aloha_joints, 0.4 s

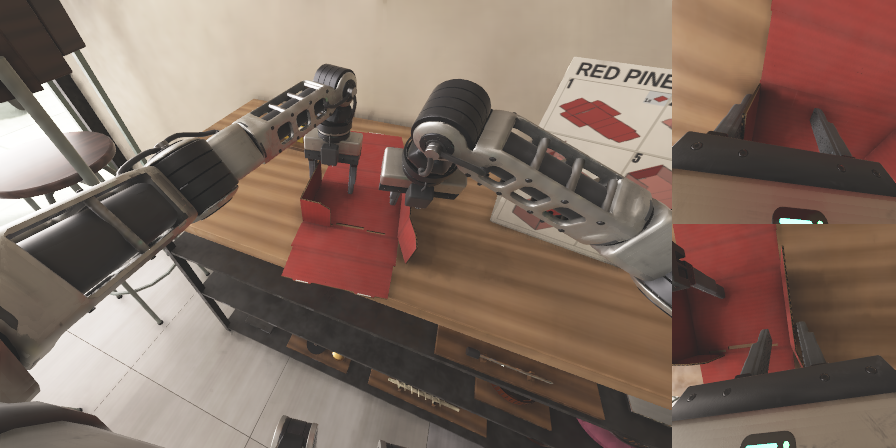R joints 68 20 -66 105 -132 100 69, 485 -37 942, 44 4 -90, 3 -100 -3, 34. L joints 72 6 -55 44 -126 101 29, 581 118 875, -5 1 -100, -1 -100 -1, 73. Torso joints 380. Base. Head 11 47. Camera 115 16 1253, 67 14 -73, 20 -98 0
[1.258, 0.113, -0.953, 0.764, -2.193, 1.771, 0.501, 0.67, 1.187, 0.353, -1.150, 1.836, -2.306, 1.753, 1.212, 0.31, 0.380, 0.000, 0.000, 0.000, 0.200, 0.820]

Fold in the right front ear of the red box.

[1.249, 0.084, -0.980, 0.702, -2.214, 1.747, 0.494, 0.68, 1.223, 0.549, -1.206, 2.013, -2.223, 1.754, 1.309, 0.51, 0.379, 0.000, 0.000, 0.001, 0.201, 0.819]
